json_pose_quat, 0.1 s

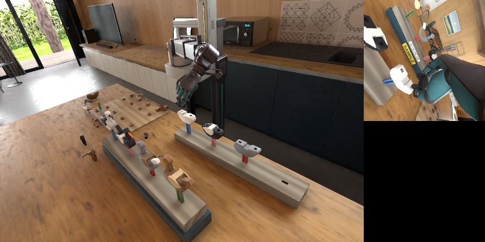R 580 492 1128, 17 -37 -91, 98 16 12, 35, tips 15 19 122, 24 69 123, 6 70 124, -8 28 65, -17 31 56. Base. Camera 1149 1048 1541, -59 -60 -54, -66 74 -11
{"arm": {"position": [0.580, 0.492, 1.128], "rotation": [0.193, 0.643, 0.736, -0.086], "gripper": 0.035, "thumb": [0.015, 0.019, 0.122], "index": [0.024, 0.069, 0.123], "middle": [0.006, 0.070, 0.124], "ring": [-0.008, 0.028, 0.065], "little": [-0.017, 0.031, 0.056]}, "base": [0.000, 0.000, 0.000]}

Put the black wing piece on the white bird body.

{"arm": {"position": [0.582, 0.501, 1.127], "rotation": [0.191, 0.698, 0.683, -0.105], "gripper": 0.020, "thumb": [0.016, 0.029, 0.120], "index": [0.023, 0.065, 0.122], "middle": [0.006, 0.064, 0.122], "ring": [-0.008, 0.029, 0.064], "little": [-0.016, 0.031, 0.057]}}
